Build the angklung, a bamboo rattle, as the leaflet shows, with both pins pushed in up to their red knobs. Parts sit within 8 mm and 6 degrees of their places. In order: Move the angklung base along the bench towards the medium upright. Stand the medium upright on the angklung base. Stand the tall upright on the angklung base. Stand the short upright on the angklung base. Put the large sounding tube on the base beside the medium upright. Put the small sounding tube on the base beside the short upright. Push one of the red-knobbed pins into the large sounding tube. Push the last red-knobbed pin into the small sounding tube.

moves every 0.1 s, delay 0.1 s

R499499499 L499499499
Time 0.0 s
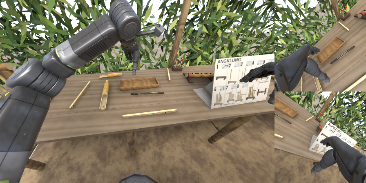C543 R607557312499600500507500600096t515488623i521606624m504606625r487607622l472604602e628527215 L492555355500600500493500400096t515512623i521394624m504394625r487393622l472396602e422538304

L496497498
L492495496501500500500
L483489492502501499500
L472484487503502499500
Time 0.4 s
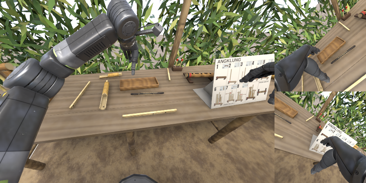C543 R607557312499600500507500600096t515488623i521606624m504606625r487607622l472604602e628527215 L490554354500600501493501400096t515512623i521394624m504394625r487393622l472396602e421538303

L462478483504503499500
L457475480505504499500
L454473479505504499500
L453473479505503500500e460495479
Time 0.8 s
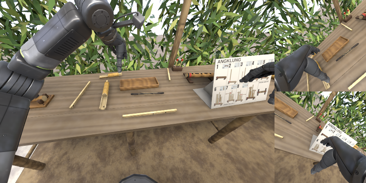C543 R607557312499600500507500600096t515488623i521606624m504606625r487607622l472604602e628527215 L475545348502600507489507401096t515512623i521394624m504394625r487393622l472396602e408538299

L453473479505503500500e462495477
L453473479505504499500e463497475
R499498499 L453473479505504499500
L453474479505504499500
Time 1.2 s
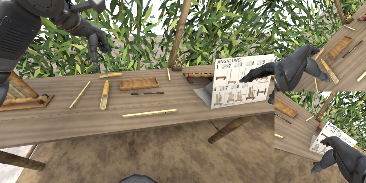C543 R607557312499600500507500600096t515488623i521606624m504606625r487607622l472604602e628527215 L457535340503599514484515402096t515512623i521394624m504394625r487393622l472396602e392536290

L453473479505503499500
L453473479505503499500
L455475480504503500500
L460477482504503500500
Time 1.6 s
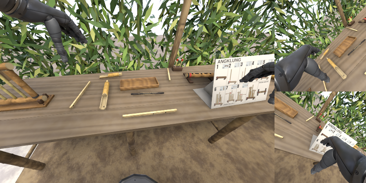C543 R607557313499600500507500600096t515488623i521606624m504606625r487607622l472604602e628527215 L438524332505598521480522405096t515512623i521394624m504394625r487393622l472396602e379537279

L470482486503503500500
L480488490502502499500
L490494495
L496497498
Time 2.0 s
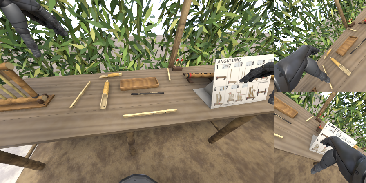C543 R607557313499600500507500600096t515488623i521606624m504606625r487607622l472604602e628527216 L427518327507597525477526406096t515512623i521394624m504394625r487393622l472396602e373538272

hold
hold
hold
B503496498
B507490495
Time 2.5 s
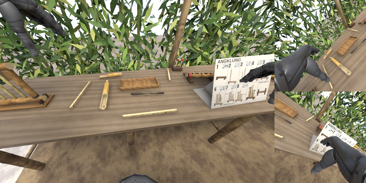C543 R607557313499600500507500600096t515488623i521606624m504606625r487607622l472604602e628527215 L427518327507597525477526406096t515512623i521394624m504394625r487393622l472396602e373538271

B512483492
L504500502500500501500 B516476489
B520469485
B524464482
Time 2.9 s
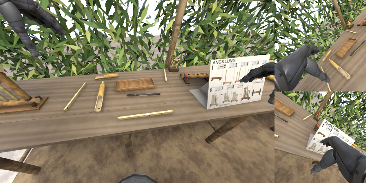C542 R607556313499600500507500600096t515488623i521606624m504606625r487607622l472604602e629528216 L427518327507597525477526406096t515512623i521394624m504394625r487393622l472396602e374538272

B527459480
B530454478
B533450476
B535447475
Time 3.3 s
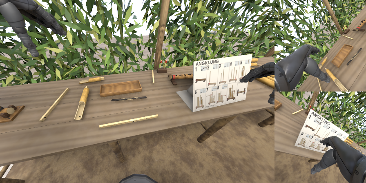C543 R607557313499600500507500600096t515488623i521606624m504606625r487607622l472604602e629527216 L427518327506597525477526406096t515512623i521394624m504394625r487393622l472396602e374538271

B537444473
B538442472
B538442472
B538441472
